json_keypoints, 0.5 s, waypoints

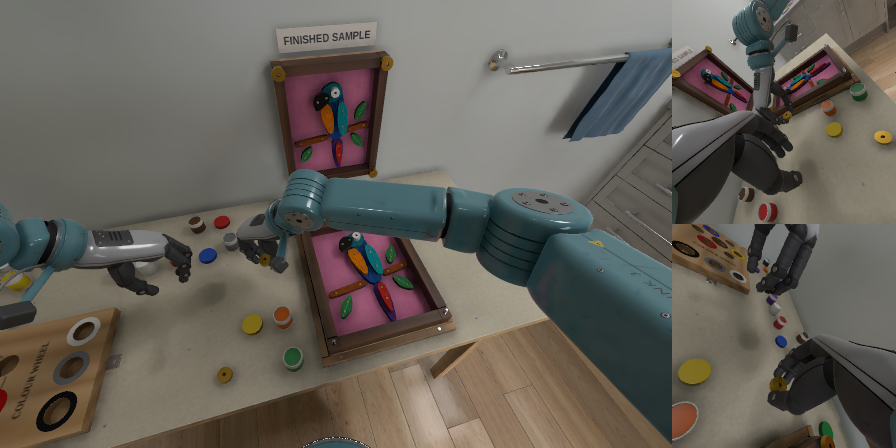R 483 144 86, 0 0 -100, 44 90 0, 19, tips 15 30 124, 24 64 125, 6 64 125. L 398 285 144, 0 0 -100, -64 77 0, 31, tips 15 -24 124, 24 -70 125, 7 -70 125. Base. Head 0 49. Camera 164 1 555, 66 0 -75, 0 -100 0
{"right": {"points": [482.8, 144.4, 205.6, 474.1, 126.9, 85.6, 491.3, 161.9, 85.6], "thumb": [14.9, 30.1, 124.4], "index": [24.0, 63.9, 125.2], "middle": [6.2, 64.4, 125.0]}, "left": {"points": [397.7, 285.0, 264.5, 381.8, 304.3, 144.4, 414.5, 265.3, 144.6], "thumb": [14.8, -24.0, 124.5], "index": [23.6, -69.6, 125.4], "middle": [6.5, -70.1, 124.9]}, "base": [0.0, 0.0, 0.000], "head": [0.000, 0.849]}

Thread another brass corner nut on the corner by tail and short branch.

{"right": {"points": [451.8, 26.4, 221.0, 447.0, 15.9, 100.9, 456.1, 38.1, 101.0], "thumb": [15.9, 40.1, 121.4], "index": [23.0, 58.9, 124.2], "middle": [6.1, 60.4, 124.0]}, "left": {"points": [397.8, 284.6, 264.5, 382.0, 303.8, 144.4, 414.3, 265.3, 144.5], "thumb": [14.1, -23.5, 124.4], "index": [23.6, -70.1, 125.3], "middle": [6.5, -69.8, 124.9]}, "head": [-0.001, 0.849]}
